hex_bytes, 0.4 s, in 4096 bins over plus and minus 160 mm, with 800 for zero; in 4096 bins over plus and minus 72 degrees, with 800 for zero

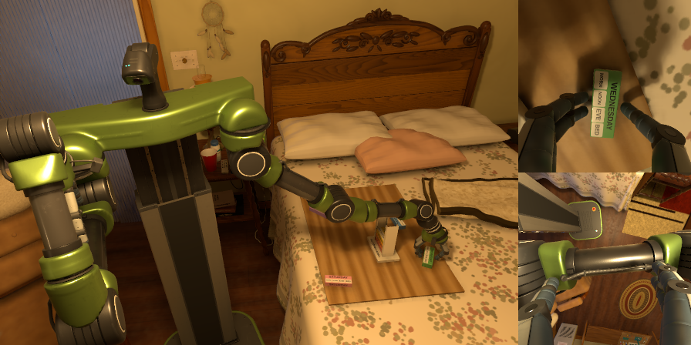R -414 471 580, 0 100 0, 37 0 -93, 126, tips 0 -75 146, 12 74 147, -12 74 147. L 602 1107 1016, 4 100 7, 89 0 -45, 45, tips 0 31 146, 12 -31 147, -12 -30 147. Base. Camera 1881, -4 55 83, 100 7 0

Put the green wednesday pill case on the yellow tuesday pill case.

8008008008008008000008008008008008008008008008007FE801815800800800DA38007AA800800847800800847800800800800
